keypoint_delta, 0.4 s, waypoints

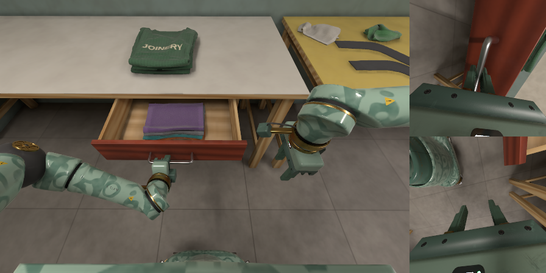R 206 419 196, 0 100 -1, 1 0 100, 48. L -141 591 303, -1 51 86, 1 -86 51, 12. Base. Head 0 55. Camera 1287, 0 82 57, 100 0 0

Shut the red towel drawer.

R500500500 L499497666500507495500487507 B500500500
